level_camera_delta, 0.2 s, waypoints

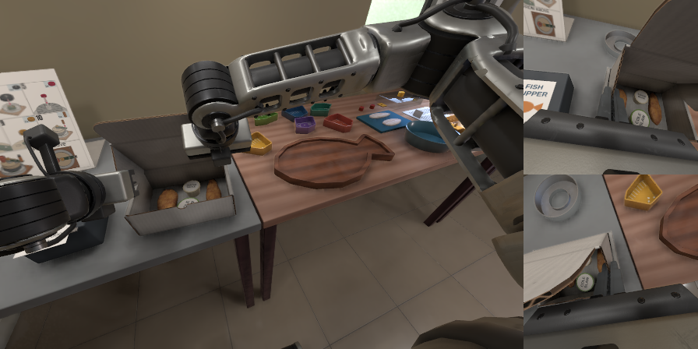R -91 261 346, -14 84 53, 97 0 26, 2. L -286 275 284, -21 57 79, 97 0 25, 2. Base. Camera 410, 0 67 74, 100 0 0

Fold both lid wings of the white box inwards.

R499500500500500500565 L500501500500500500498 B500500500
